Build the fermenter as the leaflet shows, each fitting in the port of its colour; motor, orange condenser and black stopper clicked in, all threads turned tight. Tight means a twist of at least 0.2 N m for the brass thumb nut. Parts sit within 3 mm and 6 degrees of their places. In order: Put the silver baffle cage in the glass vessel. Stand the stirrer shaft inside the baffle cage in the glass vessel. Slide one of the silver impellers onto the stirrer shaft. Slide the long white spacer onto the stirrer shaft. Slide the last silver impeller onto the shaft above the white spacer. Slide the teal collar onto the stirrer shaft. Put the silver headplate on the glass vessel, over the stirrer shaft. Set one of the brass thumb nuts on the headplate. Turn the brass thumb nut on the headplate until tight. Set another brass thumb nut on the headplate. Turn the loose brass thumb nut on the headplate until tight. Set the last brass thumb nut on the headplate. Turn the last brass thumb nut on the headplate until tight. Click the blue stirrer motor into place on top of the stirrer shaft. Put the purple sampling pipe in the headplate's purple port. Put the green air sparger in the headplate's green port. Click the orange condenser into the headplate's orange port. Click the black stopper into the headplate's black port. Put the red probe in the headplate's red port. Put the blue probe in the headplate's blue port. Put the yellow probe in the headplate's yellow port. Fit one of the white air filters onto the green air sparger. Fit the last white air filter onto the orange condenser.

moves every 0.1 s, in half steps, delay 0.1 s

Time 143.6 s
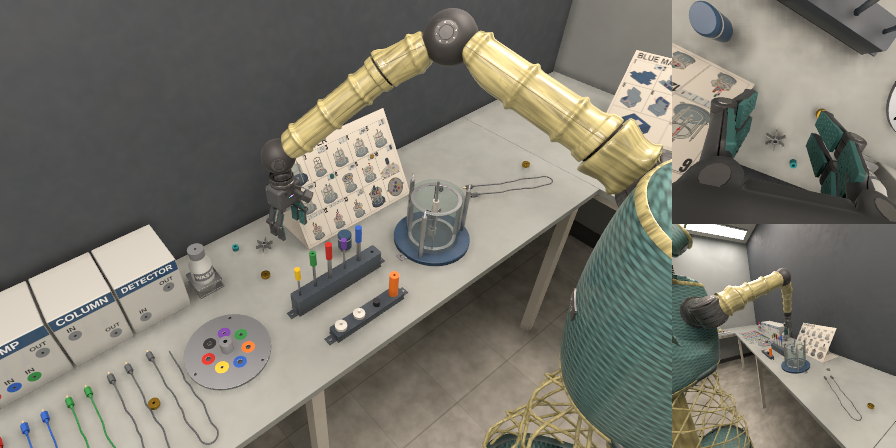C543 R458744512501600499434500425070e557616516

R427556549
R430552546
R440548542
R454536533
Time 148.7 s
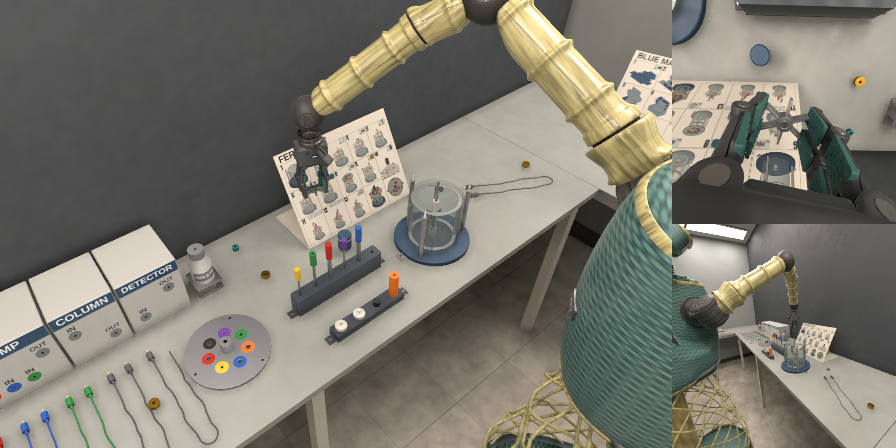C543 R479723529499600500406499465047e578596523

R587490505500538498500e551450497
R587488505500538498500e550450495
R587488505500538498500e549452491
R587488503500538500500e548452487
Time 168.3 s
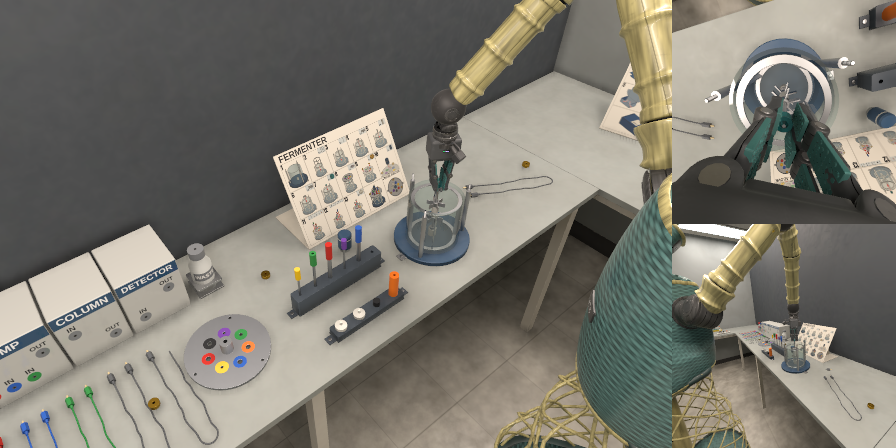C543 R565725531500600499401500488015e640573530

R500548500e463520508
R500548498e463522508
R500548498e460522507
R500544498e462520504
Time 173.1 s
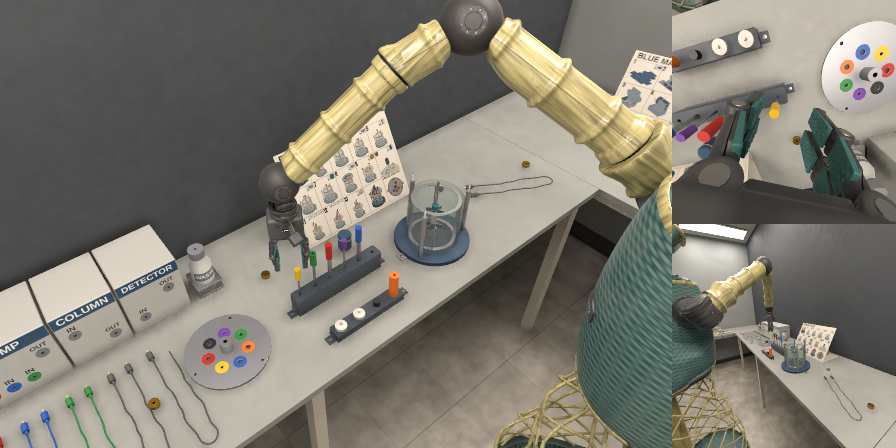C543 R463727461500600500401500488054e559596484

R420550444e442574449
R422556445e444582449
R422556445e447586446
R424556445e451592443
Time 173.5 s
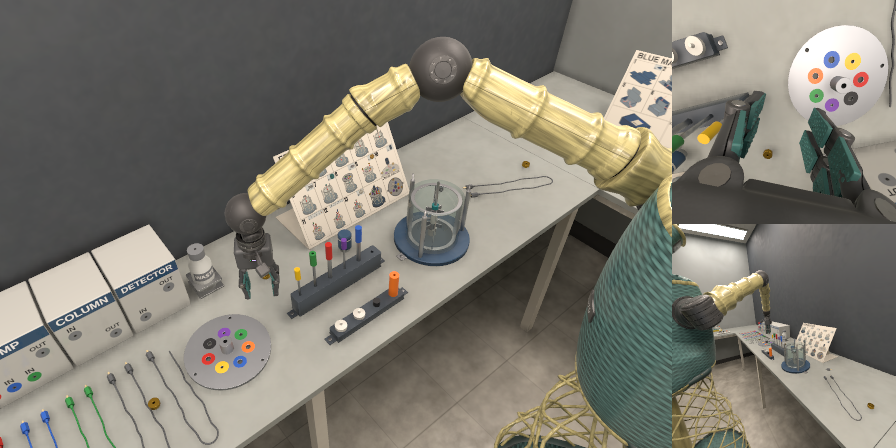C543 R446738449501600499401501488054e545613473

R424554445e457596442
R427552448e462600441
R434548453e468598439
R449536464e479580449
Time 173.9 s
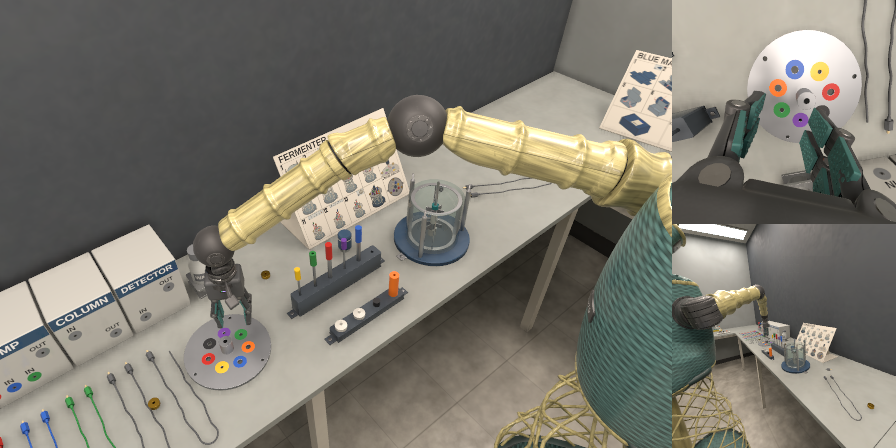C543 R429749437501600499401501488054e535635460

R464524477e487562468
R481512490e495532485
hold
hold
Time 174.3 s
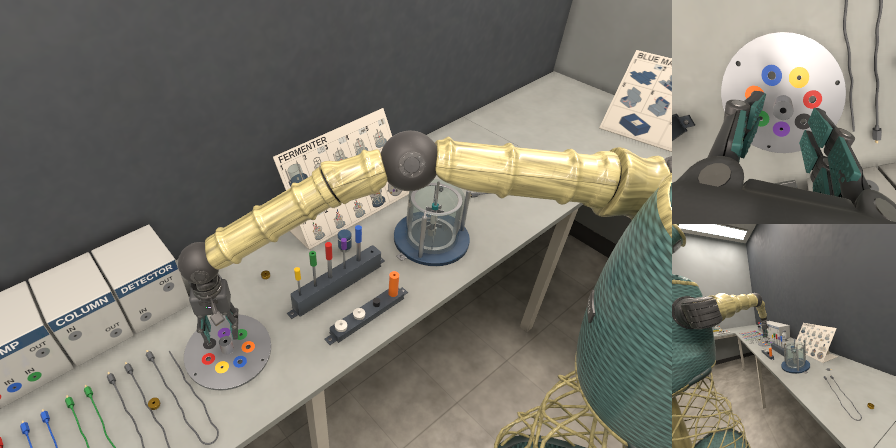C543 R423754433500600500401500488054e532649452

hold
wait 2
R500500502
hold
R500500502
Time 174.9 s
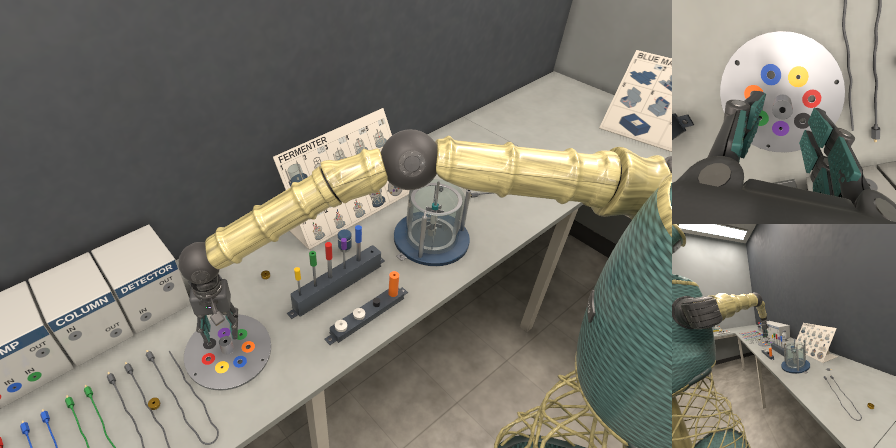C543 R423754433500600500401500488054e532649452

hold
hold
R500498500
R500502500500496500500
R500510502500488500500
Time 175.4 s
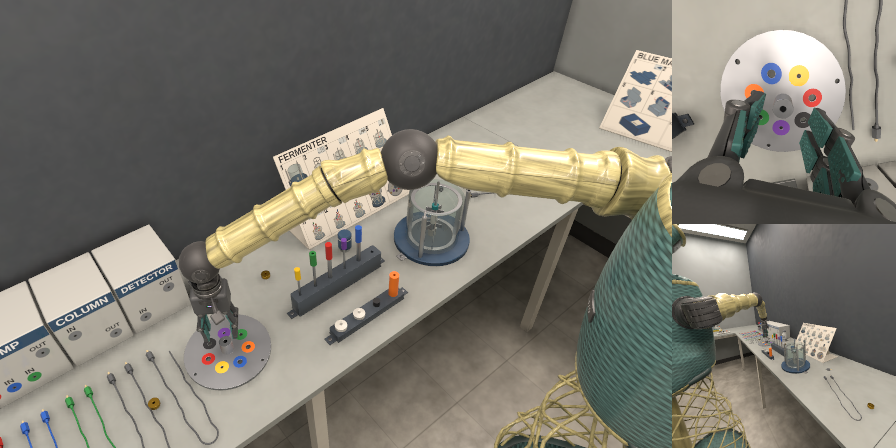C543 R423754433500600500401500488054e532649453

R500518502500480500500
R501524504500474500500
R501534504500472500500
R500544502500476500500
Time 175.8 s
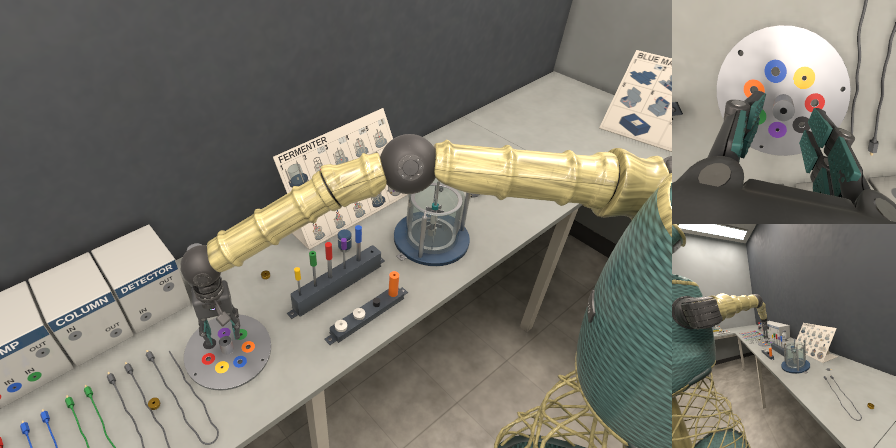C543 R423758434500600500404500472054e531652453

R500548500500484500500
R500546500
R500538500
R500532500
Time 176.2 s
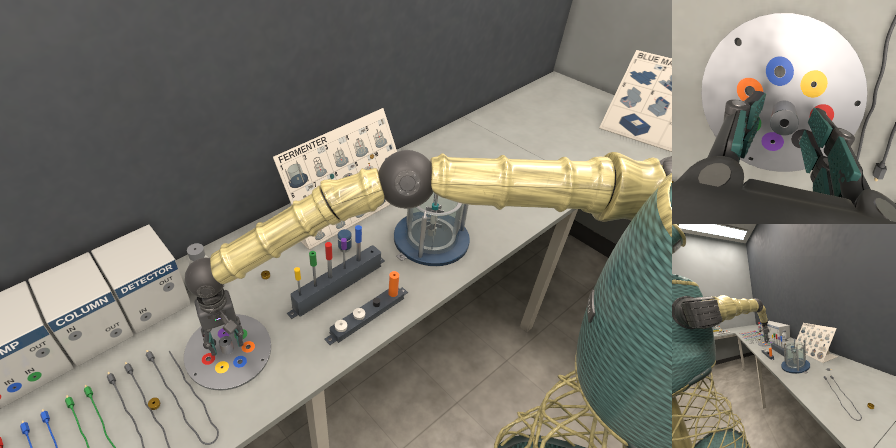C543 R423769435500600500407500462054e531660452

R500524498
hold
R500500500
R502498502500500500460
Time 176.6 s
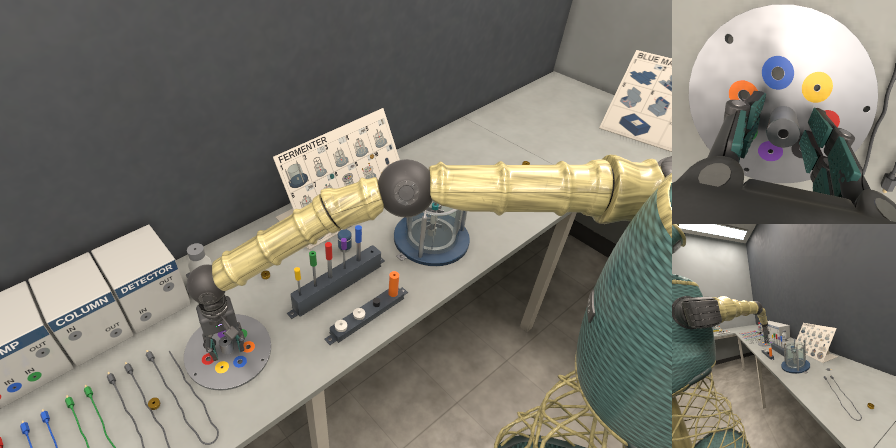C543 R423773434500600500407500462054e531665451

R502500500500500500460
R500500500500500500460
R500500500502500500469
hold
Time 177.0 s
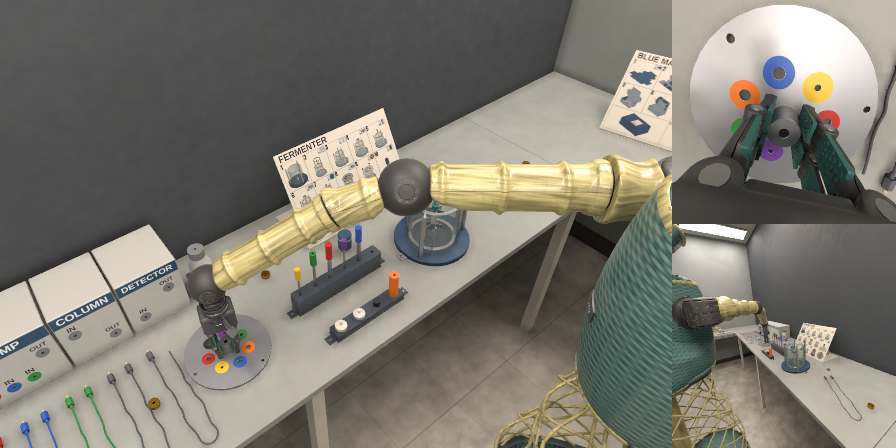C543 R423773435500600500407500462029e531665451

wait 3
R500494500
R500486502
R505462505500498500500
R512434508500494500500e507432531
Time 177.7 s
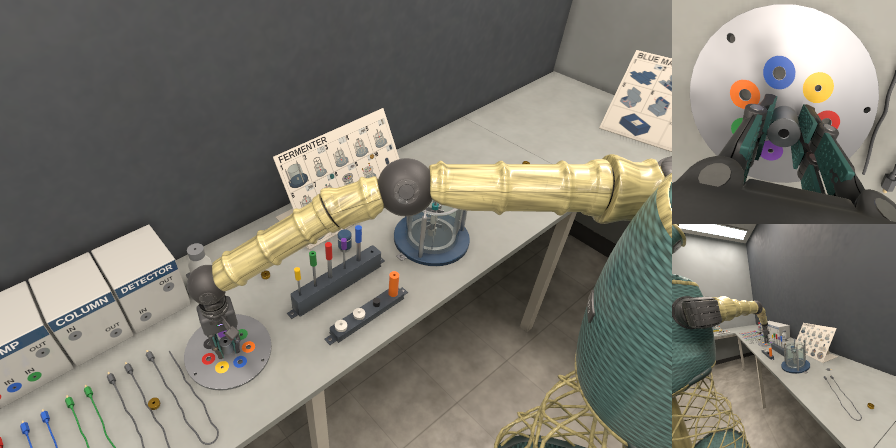C543 R423773435500600500407500462029e531664451

R524408517500488500500
R534394525498482500500
R542392532498478500500
R546396533500476500500
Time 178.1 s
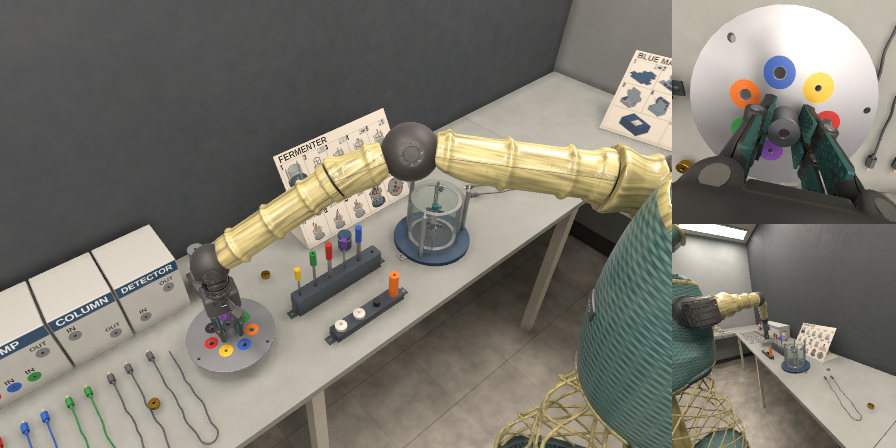C543 R428756438500600500411500454029e533644460

R548400534500476498500e536404553
R548400534500476498500e539414557
R554404539500472498500
R558410542500470500500
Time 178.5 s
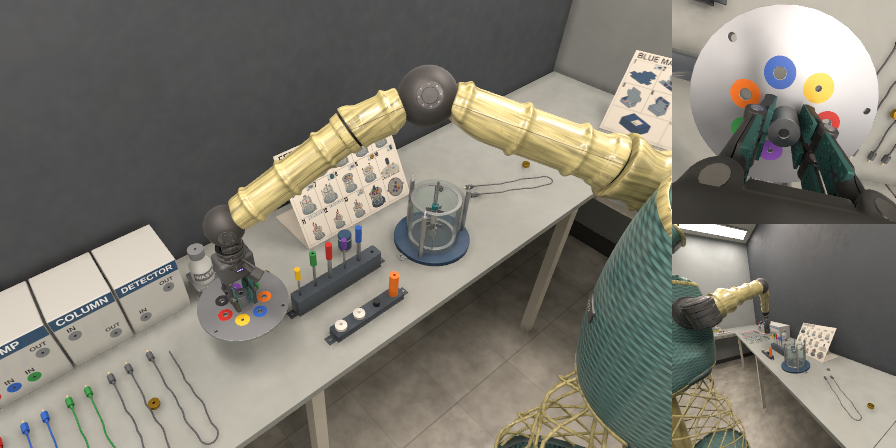C543 R438736445500600500421500438029e541622472

R565432545500468500500
R570450548500464498500
R570470550500464498500e550460571
R571482552500464498500e548472571
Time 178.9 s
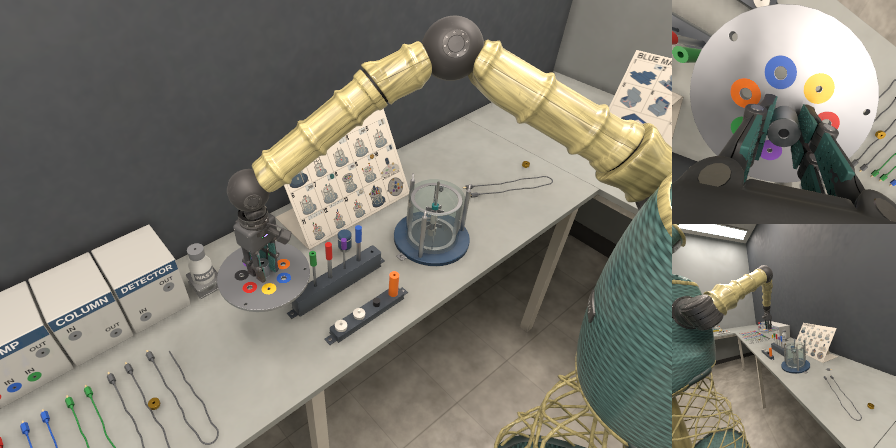C543 R452721455499600500440499420029e553606485

R570486550500464498500e549476567
R570486548500464500500e551476565
R570484548500464500500e555478564
R572486550500464498500e555482564
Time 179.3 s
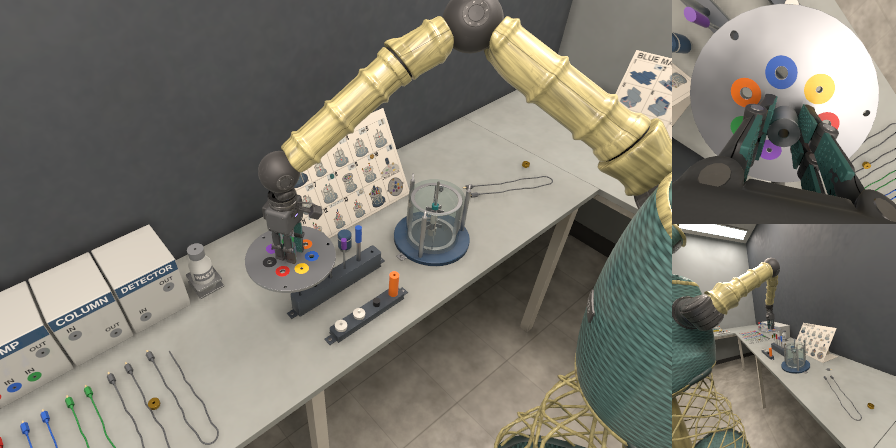C543 R467719465499600500464500407029e565600500

R572486550500464498500e557486563
R570486550500464500500e561488562
R570486548500464500500e562492560
R572486548500464498500e562494558
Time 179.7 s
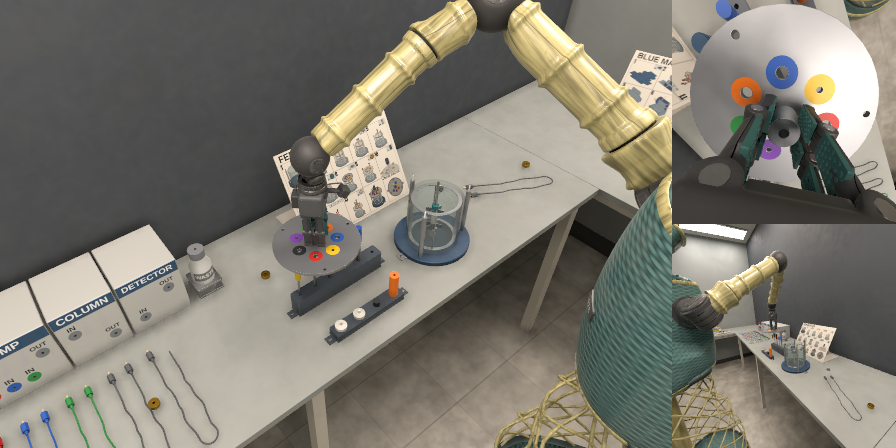C543 R483718476499600500492500400029e578596514

R572486550500464498500e564496558
R570488550500466500500e568500557
R570488548500466500500e572502556
R570486548500464498500e571506554
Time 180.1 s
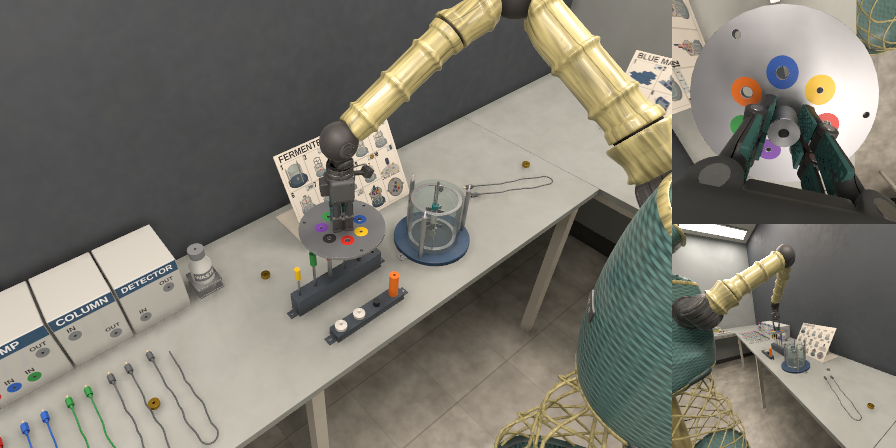C543 R499716487499600500520500402028e593596527

R570484548500464498500e573506552
R570486548500464500500e577510551
R570488548500464500500e581514550
R572488548500466498500e582516546
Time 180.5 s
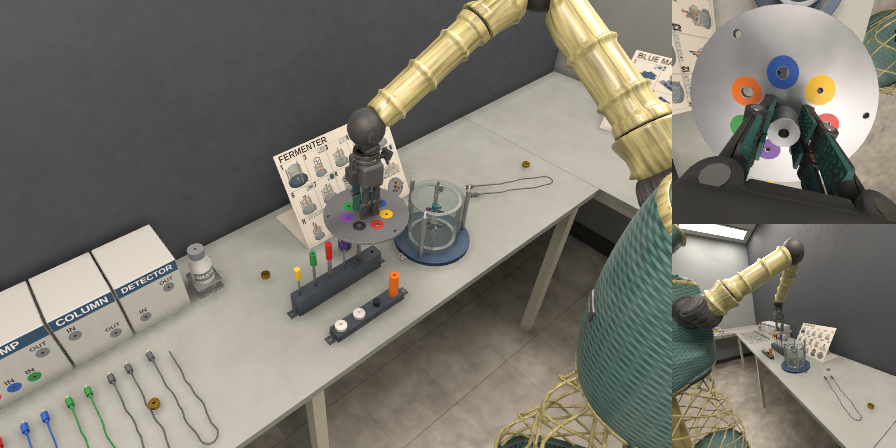C543 R514714497500600499547500411028e610597539

R570486548502466498500e583518543
R570486548502464500500
R570486548500464500500
R570488548500464498500
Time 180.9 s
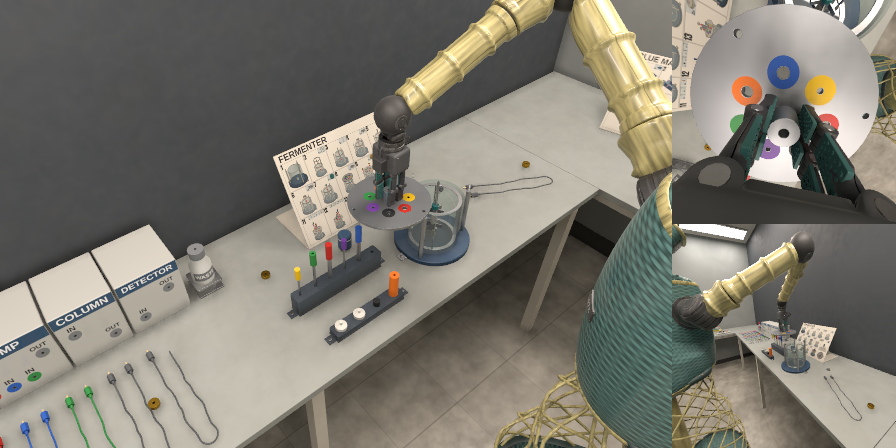C543 R530713508500600500569500428028e629602548

R570488548500464498500e592538537
R570488548500466500500e596546534
R570490548500466500500e597550530
R570490548500466498500e598556528
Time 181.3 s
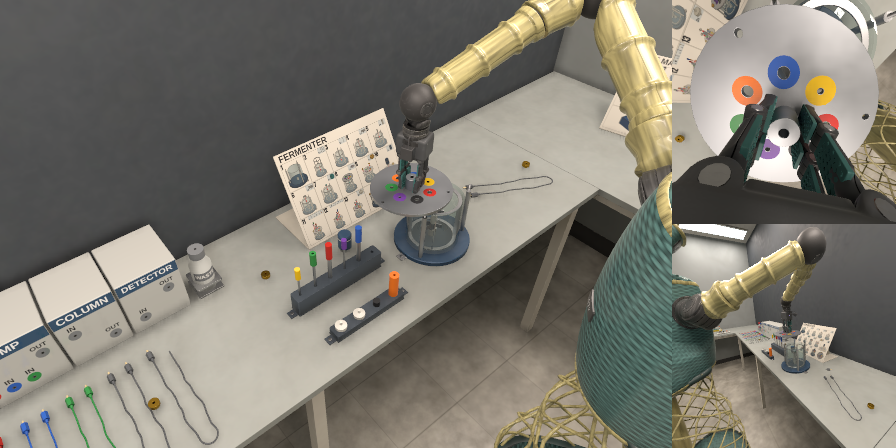C543 R545712519500600500587500450028e651610556

R567490545502466498500e593562525
R560490542502470500500e588566520
R546492533500476500500e566554512
R531492522500484498500e542540507
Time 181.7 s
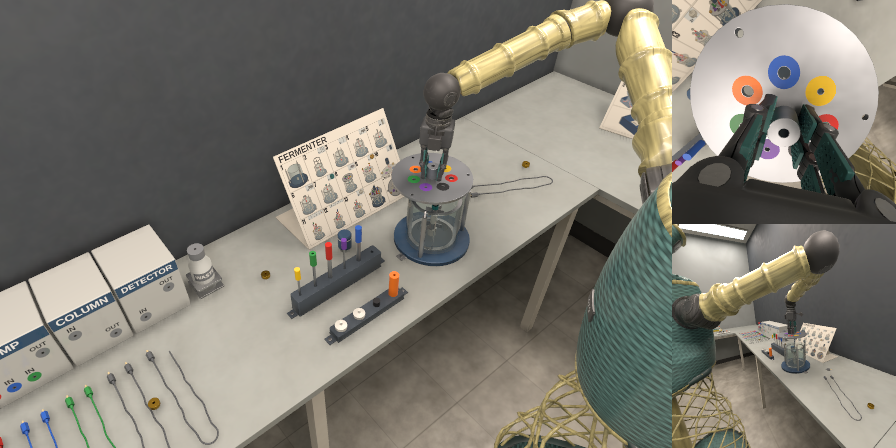C543 R560711529500600500597500474028e672624562

R514492509e521520504
Re506504501
R499492496502500500500
hold
